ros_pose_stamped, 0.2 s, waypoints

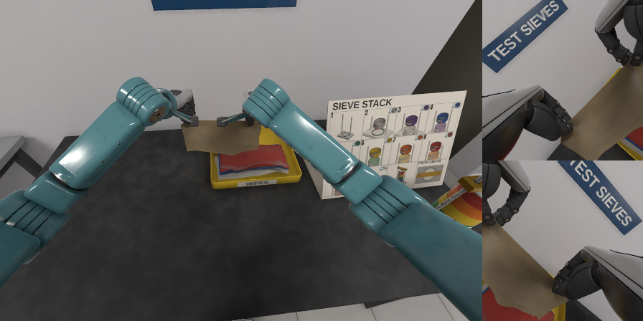R 638 -25 986, 30 1 -95, 95 4 30, 0, tips 15 37 125, 21 49 125, 4 48 125. L 644 149 986, 31 -4 -95, -95 10 -31, 0, tips 16 -38 124, 20 -51 125, 4 -51 125. Base. Head 0 48. Camera 150 0 1352, 67 0 -74, 0 -100 0
right_pose: {position: {x: 0.6383, y: -0.0245, z: 0.9860}, orientation: {x: 0.685, y: 0.712, z: 0.109, w: 0.107}}
right_gripper: {position: 0.0000}
right_thumb: {thumb_x: 0.0149, thumb_y: 0.0368, thumb_z: 0.1248}
right_index: {index_x: 0.0206, index_y: 0.0490, index_z: 0.1249}
right_middle: {middle_x: 0.0045, middle_y: 0.0480, middle_z: 0.1251}
left_pose: {position: {x: 0.6440, y: 0.1486, z: 0.9861}, orientation: {x: -0.659, y: 0.736, z: -0.117, w: 0.102}}
left_gripper: {position: 0.0000}
left_thumb: {thumb_x: 0.0157, thumb_y: -0.0378, thumb_z: 0.1239}
left_index: {index_x: 0.0204, index_y: -0.0512, index_z: 0.1254}
left_middle: {middle_x: 0.0040, middle_y: -0.0510, middle_z: 0.1252}
base: {forward: 0.0000, left: 0.0000, turn_left: 0.000}
head: {pan: 0.001, tilt: 0.839}

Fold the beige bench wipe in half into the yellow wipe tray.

right_pose: {position: {x: 0.6384, y: -0.0250, z: 0.9855}, orientation: {x: 0.685, y: 0.713, z: 0.107, w: 0.105}}
right_thumb: {thumb_x: 0.0159, thumb_y: 0.0489, thumb_z: 0.1207}
right_index: {index_x: 0.0199, index_y: 0.0412, index_z: 0.1217}
right_middle: {middle_x: 0.0047, middle_y: 0.0442, middle_z: 0.1231}
left_pose: {position: {x: 0.6446, y: 0.1487, z: 0.9866}, orientation: {x: -0.659, y: 0.736, z: -0.117, w: 0.102}}
left_thumb: {thumb_x: 0.0159, thumb_y: -0.0470, thumb_z: 0.1209}
left_index: {index_x: 0.0205, index_y: -0.0460, index_z: 0.1229}
left_middle: {middle_x: 0.0047, middle_y: -0.0487, middle_z: 0.1232}
base: {forward: 0.0000, left: -0.0003, turn_left: 0.000}
